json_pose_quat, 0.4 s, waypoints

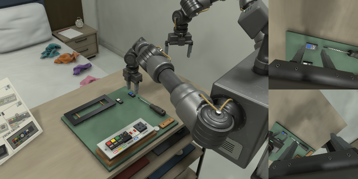R 511 -189 251, 0 0 -100, -62 -78 0, 110. L 649 10 59, 0 0 -100, -100 8 0, 52. Base. Camera -124 779 848, 57 -58 -59, -71 -70 0
{"right": {"position": [0.511, -0.189, 0.251], "rotation": [0.002, -0.944, 0.329, 0.000], "gripper": 0.110}, "left": {"position": [0.649, 0.010, 0.059], "rotation": [0.000, 0.680, -0.733, -0.001], "gripper": 0.052}, "base": [0.000, 0.000, 0.000]}

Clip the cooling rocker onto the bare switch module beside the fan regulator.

{"right": {"position": [0.510, -0.189, 0.251]}, "left": {"position": [0.655, 0.011, 0.031], "rotation": [-0.001, 0.680, -0.733, 0.000]}}
